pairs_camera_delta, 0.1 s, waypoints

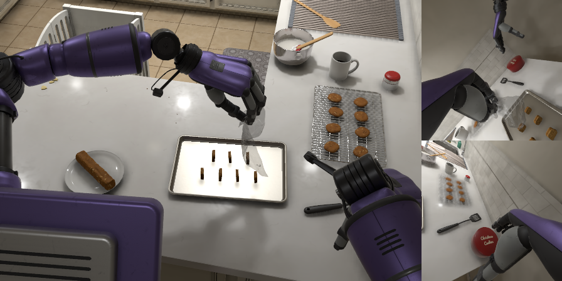R 402 208 1231, 0 69 72, 83 -40 38, 168, tips 26 -18 216, 37 182 218, 7 183 219, -22 184 213, -49 181 180. L 104 -75 1515, 36 59 73, -89 -1 45, 0, tips 26 -76 214, 36 -98 219, 7 -95 217, -21 -94 212, -48 -98 191. Camera 1282, 0 -69 -72

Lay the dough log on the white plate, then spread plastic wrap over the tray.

R: position x=+0 y=+0 z=+0 rotation rx=+0.0 ry=-0.1 rz=+0.0 | L: position x=+17 y=-8 z=+4 rotation rx=+0.4 ry=-0.9 rz=-2.2 thumb thumb_x=+3 thumb_y=-14 thumb_z=-5 index index_x=-1 index_y=+12 index_z=-4 middle middle_x=+0 middle_y=+1 middle_z=+0 ring ring_x=+0 ring_y=-1 ring_z=+0 little little_x=+0 little_y=-1 little_z=+0
